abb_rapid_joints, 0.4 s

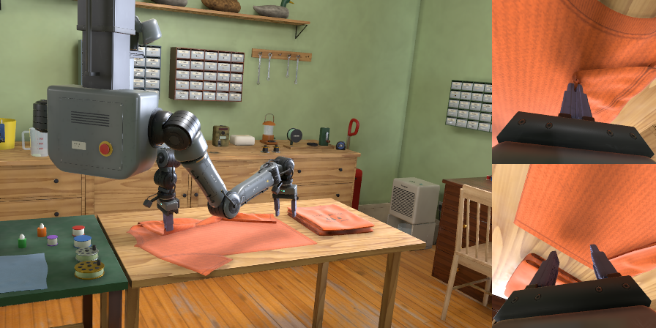R joints 27 16 18 80 10 -103 -31, 553 -514 90, 11 -10 -99, 3 99 -10, 60. L joints 87 -13 -115 102 -70 -17 164, 301 -98 41, 17 -2 -99, 64 76 9, 3. Torso joints 428. Base. Camera -1396 -862 692, 94 26 -20, 28 -96 7
T_ROB_R: MoveAbsJ [27.1,16.0,18.3,80.2,10.2,-102.9,-31.4], vmax, fine, tool0;
T_ROB_R: g_MoveTo 60.5;
T_ROB_L: MoveAbsJ [86.6,-12.7,-114.9,101.6,-69.6,-17.4,163.6], vmax, fine, tool0;
T_ROB_L: g_MoveTo 3.3;
Set_torso [427.7];
Set_base [0.0,0.0,0.0];

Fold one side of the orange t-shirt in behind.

T_ROB_R: MoveAbsJ [27.2,16.3,14.6,79.4,16.1,-101.2,-27.0], vmax, fine, tool0;
T_ROB_R: g_MoveTo 59.7;
T_ROB_L: MoveAbsJ [86.7,-12.7,-114.8,101.6,-69.7,-17.4,163.7], vmax, fine, tool0;
T_ROB_L: g_MoveTo 1.0;
Set_base [0.1,0.1,0.0];
